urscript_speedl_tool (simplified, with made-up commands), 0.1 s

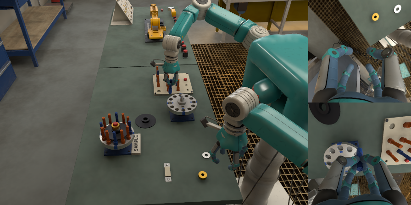R 68 736 1090, -1 100 0, 74 0 67, 6, tips 0 -9 122, 10 0 123, 0 10 123, -9 0 123. L 207 631 519, -1 100 0, -19 0 98, 45, tips 0 29 123, 29 0 123, 0 -29 123, -29 0 123. Base. Camera 890, -1 62 78, 100 2 0

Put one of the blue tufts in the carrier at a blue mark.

right: speedl(in_tool([-0.201, -0.070, -0.095, 0.00, 0.00, 0.00]), a=5)
right: rq_move(255)
right: set_thumb([0.000, 0.000, 0.000])
right: set_index([0.000, 0.000, 0.000])
right: set_middle([0.000, 0.000, 0.000])
right: set_ring([0.000, 0.000, 0.000])
left: speedl(in_tool([0.000, 0.000, 0.000, 0.00, 0.00, 0.00]), a=5)
left: rq_move(164)
left: set_thumb([0.000, 0.000, 0.000])
left: set_index([0.000, 0.000, 0.000])
left: set_middle([0.000, 0.000, 0.000])
left: set_ring([0.000, 0.000, 0.000])
set_base([0.000, 0.000, 0.00])
